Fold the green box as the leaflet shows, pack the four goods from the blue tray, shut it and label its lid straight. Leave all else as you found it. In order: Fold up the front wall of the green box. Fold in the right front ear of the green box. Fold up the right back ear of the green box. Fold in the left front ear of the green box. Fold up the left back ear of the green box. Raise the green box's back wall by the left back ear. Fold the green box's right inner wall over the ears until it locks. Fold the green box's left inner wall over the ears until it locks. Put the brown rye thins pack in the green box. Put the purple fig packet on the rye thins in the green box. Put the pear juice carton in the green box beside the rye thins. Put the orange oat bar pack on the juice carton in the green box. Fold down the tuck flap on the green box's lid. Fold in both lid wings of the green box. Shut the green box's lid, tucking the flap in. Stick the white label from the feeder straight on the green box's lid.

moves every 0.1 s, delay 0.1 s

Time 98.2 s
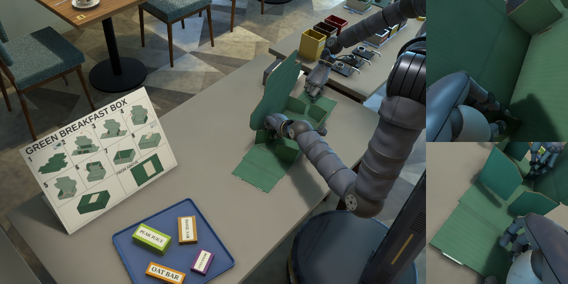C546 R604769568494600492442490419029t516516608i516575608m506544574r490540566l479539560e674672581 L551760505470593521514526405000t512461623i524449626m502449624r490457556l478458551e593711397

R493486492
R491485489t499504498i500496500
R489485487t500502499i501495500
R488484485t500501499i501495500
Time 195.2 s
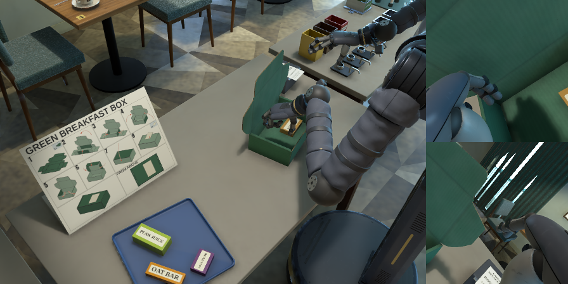C546 R599713558453588508413452514096t516488623i524605624m507606625r490540566l479539560e711648576 L553742493500600500586500450063t515492624i524414625m506414625r490460566l478460560e569704402

L474503455e490478454
L474504455500498500500e491474455
L473504455
L473503455
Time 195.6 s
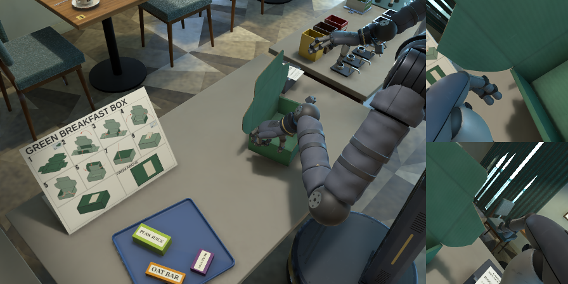C546 R599713558453588508413452514096t516488623i524605624m507606625r490540566l479539560e711648577 L542743473500600501588500452063t515492624i524414625m506414625r490460566l478460560e564695382

L474503455500499500500
L474503455500498500500
L474504455
L474504454500498500500
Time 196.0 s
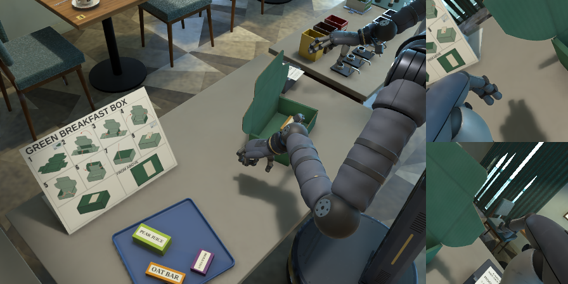C546 R599713558453588508413452514096t516488623i524605624m507606625r490540566l479539560e711648576 L530745454500600501588500453063t515492624i524414625m506414625r490460566l478460560e562680365

L474503454e492458477
L474503455500499500500e492458481
L473503455499498500500e493461485
L473503455
